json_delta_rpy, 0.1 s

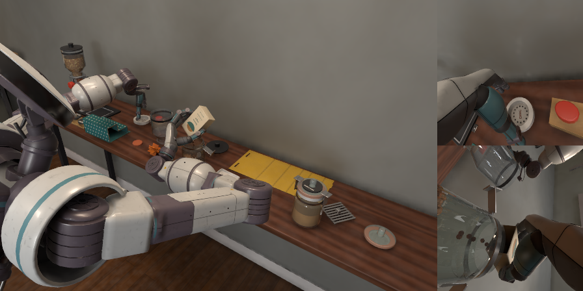R 795 21 210, 80 -51 33, 34 82 45, 73, tips 22 11 154, 30 104 155, 6 104 154. L 947 514 71, 0 0 -100, -83 -56 0, 119, tips 22 14 152, 30 -130 154, 6 -130 154. Base. Camera -145 -691 834, 72 46 -53, 55 -84 2

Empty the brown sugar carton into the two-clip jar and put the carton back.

{"right": {"position": {"x": -0.7, "y": 1.5, "z": 0.1}, "rotation": {"roll": -1.3, "pitch": -0.4, "yaw": 0.0}, "grip": 0.49}}
